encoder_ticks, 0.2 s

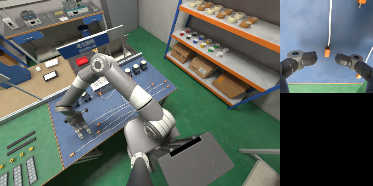R joints -20 66 51 94 -67 51 -120, 360 523 873, -12 16 -98, -96 -28 8, 32, tips 0 -29 158, 30 123 158, 0 26 160, -30 124 157. Torso joints 845. Base. Camera 1 130 1697, 46 -20 -86, -39 -92 0
1823,2797,2628,3117,1286,2626,688,32,0,-29,158,30,123,158,0,26,160,-30,124,157,845,0,0,2048

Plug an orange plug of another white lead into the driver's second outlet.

1781,2822,2622,3089,1267,2628,642,32,0,-28,158,30,126,157,0,26,160,-30,124,157,845,0,0,2048
